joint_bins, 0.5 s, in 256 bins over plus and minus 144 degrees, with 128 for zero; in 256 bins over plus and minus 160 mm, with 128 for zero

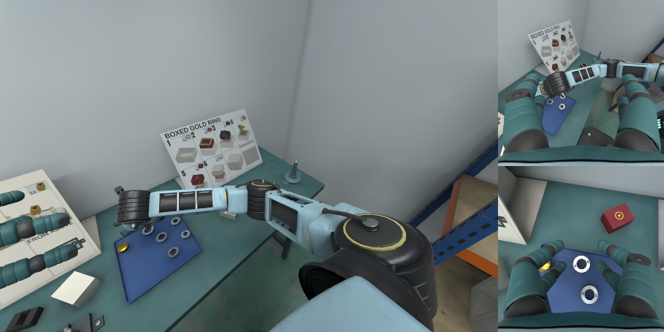R joints 59 16 -68 88 -152 78 -36, 603 -2 82, 62 10 -78, 17 -99 1, 46, tips 19 -31 131, 19 31 131, -19 31 131, -19 -31 131. L joints 48 31 -6 138 -91 88 -71, 368 59 390, 32 -86 -39, -89 -41 17, 112, tips 19 66 131, 19 -66 131, -19 -66 131, -19 66 131. Torso joints 702. Base. Camera 118 -56 564, 58 -52 -63, -67 -74 0

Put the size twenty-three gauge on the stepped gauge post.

128 128 128 128 128 128 128 105 128 128 128 128 128 128 128 128 128 128 128 128 128 128 128 128 128 128 128 255 128 128 128 128 128 128 128 128 128 128 128 128 128 128 128 128
